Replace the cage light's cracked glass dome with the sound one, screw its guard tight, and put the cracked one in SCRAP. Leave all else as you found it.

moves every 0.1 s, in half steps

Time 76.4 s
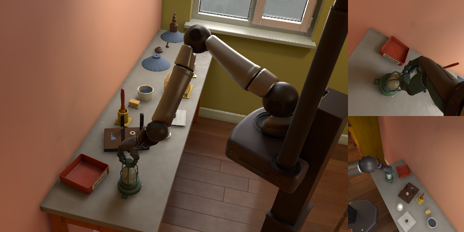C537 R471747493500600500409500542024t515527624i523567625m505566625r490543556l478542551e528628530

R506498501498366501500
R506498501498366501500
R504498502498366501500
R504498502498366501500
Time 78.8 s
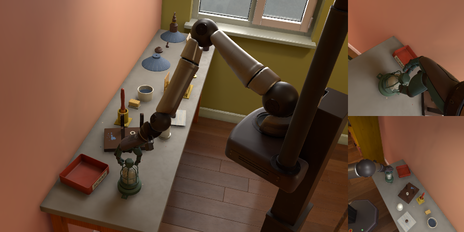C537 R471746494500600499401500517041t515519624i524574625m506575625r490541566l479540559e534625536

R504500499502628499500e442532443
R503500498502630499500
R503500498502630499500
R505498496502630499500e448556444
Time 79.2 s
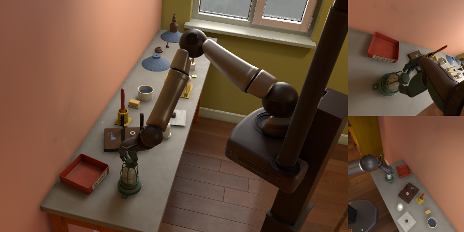C537 R471746494500600499443500582041t515519624i524574625m506575625r490540566l478540559e525631526

R504498495500628500500
R504500495500628500500
R502500496500630500500
R502500496499630498500
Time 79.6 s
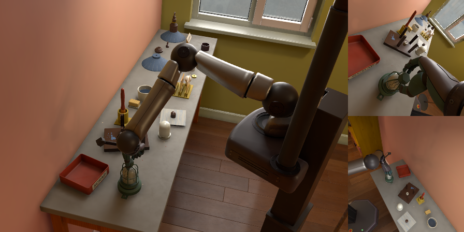C537 R471746494499600500519500598041t515519624i524574625m506575625r490540566l478540559e518641518

R502498499499630498500
R502498499499628498500
R502498499500628500500
R502500499500628500500
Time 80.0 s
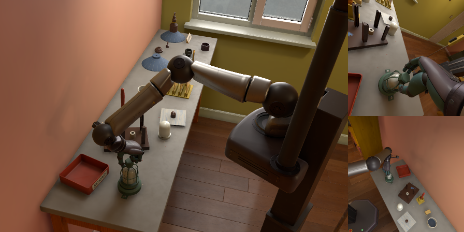C537 R471746493500600500583500555041t515519624i524574625m506575625r490540566l478540559e516651515

R503500500500628500500
R504500502499628498500
R504498502499628498500
R504498502500628500500
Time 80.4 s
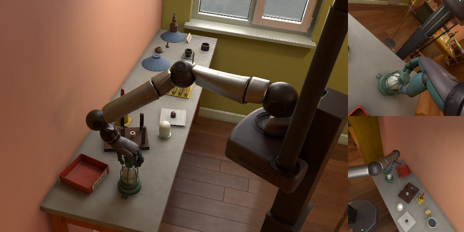C537 R471747494500600500598500479041t515519624i524574625m506575625r490540566l478540559e518658520

R503498500500628500500
R503498500498628501500
R503498500498624501500
R503498500498608501500
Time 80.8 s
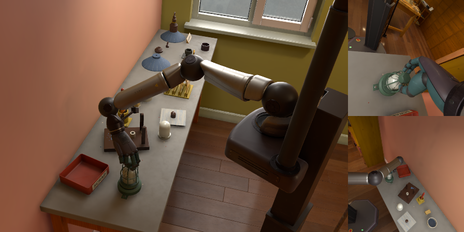C537 R471747494500600500556500417041t515519624i524574625m506575625r490540566l478540559e528660535

R503496500500586500500t500504500i500496500m501495500
R502496499498558501500
R503498498500536503500t500504500i500496500
Rt500503500i500496500m500495500
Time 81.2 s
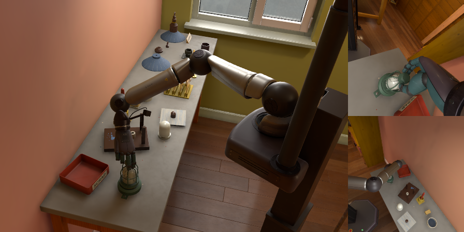C537 R471746493500600500524500403033t515522624i524570625m507570625r490540566l478540559e537659544

Rt499500500i500496500m500495500
R503498500500500500500t500498500i500496500
Ri500496500m500495500
Rt500503500i499499500m500499500
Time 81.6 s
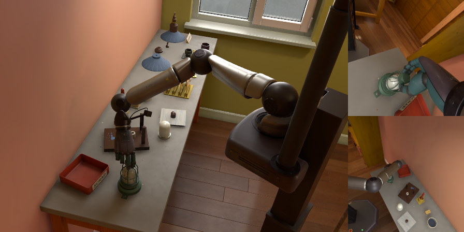C537 R471746493500600500523500403030t515521624i524567625m507566626r490540566l478540559e537658545

R504498502500494500500t501517497i499494498m499493497r500500498l501500498
R504500502500476500500t502527493i498489497m499489495r500500497
R503500500500452500500t502526492i498487496m499487494l501500497
R503498500501418502500i498487496m500486494r500500497
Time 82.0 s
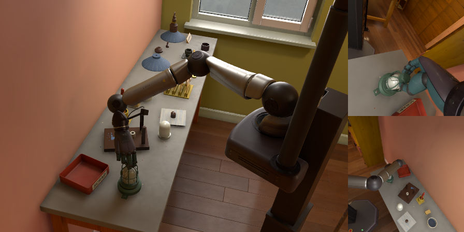C537 R471746494500600500540500408025t516526624i524566625m506565625r490540564l479540557e535659542

R502498499501392502500t502525492i498486496m500485494r500500497l501500498
R502498499500378500500l500500498
R503498500502374499500t501524492i498487496m499486494r500500497l500500498
R503498500502372499500t500524493m499487495l500500498
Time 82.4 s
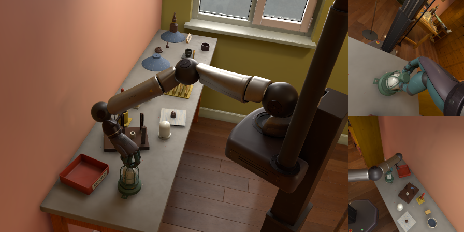C537 R471746494499600500591500459025t516525624i524566625m506565625r490540560l479540554e523660528

R503498500502370499500t500523493r500501497l500501498
R503498500500370500500r500501497l500501498
R502498499500372500500i499488496l500501498
R502498499500372500500
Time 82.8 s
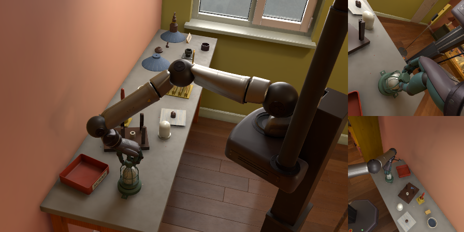C537 R471746494500600499594500535025t516525624i524565625m506565625r490541557l478541552e516656517

R502498499503370500500t499523493r500501499l500501499
R502498499501370502500
R503498498501370502500
R504498499500372500500i498489497r500501499e515446521
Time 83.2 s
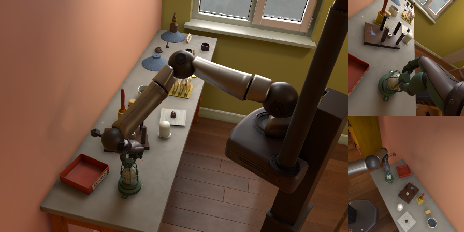C537 R471746494500600500541500591025t515525624i525565625m506565625r490541557l478542551e516646516

R504498499500370500500
R504498499500372500500
R504498499500372500500
R504498499500372500500
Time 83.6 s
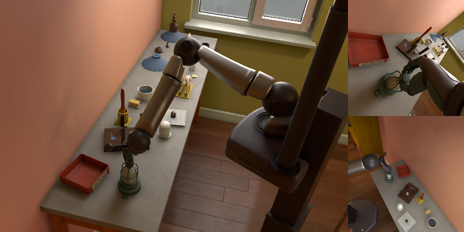C537 R471746494500600500464500593025t515525624i524565625m506565625r490542556l478542551e520636521

R504498499500372500500e546448551
R504498499498372501500
R504498499498372501500
R504498499498372501500e558468557
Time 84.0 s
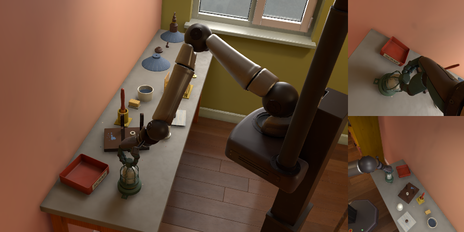C537 R471746494500600500408500540025t515525624i524565625m506565625r490542556l478542551e529627530

R504498499498372501500
R504496499498372501500
R506496501498372501500
R506494501498372501500
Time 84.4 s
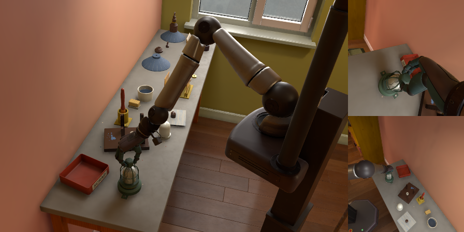C537 R471746493500600500407500463025t514525624i524564625m506565625r490542556l478542551e537623537

R506494501500378500500
R504492502500394500500e497520507
R504492502500414500500t503523493r499501500e489520498
R503492500497442500500
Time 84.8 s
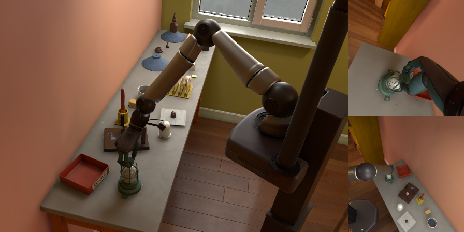C537 R471745494500600501446501416025t514525624i525565625m506565625r490543556l478542551e538626539

R503494500497464500500
hold
hold
hold
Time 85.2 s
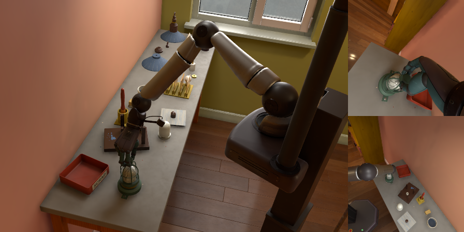C537 R471745494500600500456500410022t516526624i524561624m506565625r490543556l478542551e537628539

Ri498494498
hold
R503496500t499522493i499499500m499485494
R503482500500516500500
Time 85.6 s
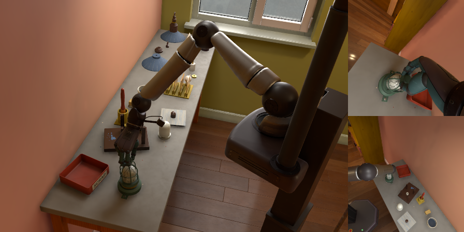C537 R471745494500600500455500411020t517527624i523559624m506566626r490543556l478542551e537628539

R503464500500534500500
R503440498500562500500
R503418498501582502500
R502404503501602502500t498520493i500497499m500483493
